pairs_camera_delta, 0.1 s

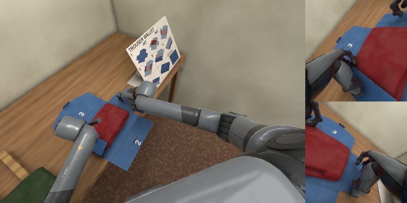R -136 11 806, -10 53 84, -80 -54 25, 30, tips 16 15 108, 27 78 109, 6 44 75, -13 40 66. L -306 161 696, 11 69 72, 60 53 -60, 29, tips 17 -15 108, 27 -77 109, 6 -44 75, -13 -41 67. Base. Camera 689, 0 -59 -81

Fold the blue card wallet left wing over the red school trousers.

R: position x=+2 y=-12 z=+9 rotation rx=-3.5 ry=+10.2 rz=+10.5 grip=-1 thumb thumb_x=+0 thumb_y=+0 thumb_z=+0 index index_x=+0 index_y=+0 index_z=+1 middle middle_x=+0 middle_y=+0 middle_z=+0 ring ring_x=+0 ring_y=+0 ring_z=-1 | L: position x=-5 y=-2 z=+2 rotation rx=+0.5 ry=+7.9 rz=+10.9 grip=+1 thumb thumb_x=+0 thumb_y=-1 thumb_z=+0 index index_x=+0 index_y=+0 index_z=+0 middle middle_x=+0 middle_y=+0 middle_z=+0 ring ring_x=+0 ring_y=+0 ring_z=+0 | base forward=+0 left=+0 turn_left=+0.0
